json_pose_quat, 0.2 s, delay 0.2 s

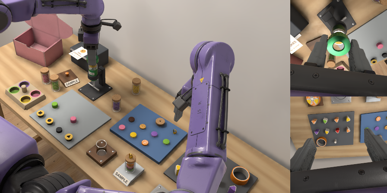R 440 -389 308, 0 0 -100, 0 100 0, 94. L 620 119 163, -1 0 -100, -81 -59 1, 42. Base. Camera -163 -599 983, 62 38 -69, 57 -82 7
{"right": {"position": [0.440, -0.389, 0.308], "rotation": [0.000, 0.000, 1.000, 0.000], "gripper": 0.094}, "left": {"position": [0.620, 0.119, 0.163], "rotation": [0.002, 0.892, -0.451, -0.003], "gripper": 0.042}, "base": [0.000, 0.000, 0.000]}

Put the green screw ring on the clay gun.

{"left": {"position": [0.620, 0.119, 0.138], "gripper": 0.034}}
